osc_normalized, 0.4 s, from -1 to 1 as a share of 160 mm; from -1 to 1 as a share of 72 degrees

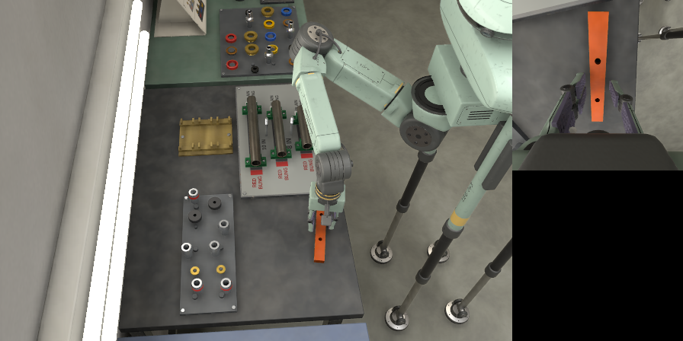R 507 170 26, 0 0 -100, -98 18 0, 40. Base. Camera 717 838 1165, -3 -60 -80, -100 6 -1

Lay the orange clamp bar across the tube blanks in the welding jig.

[0.002, -0.002, -0.082, 0.006, 0.000, 0.000, 1.00, 0.000, 0.000, 0.000]
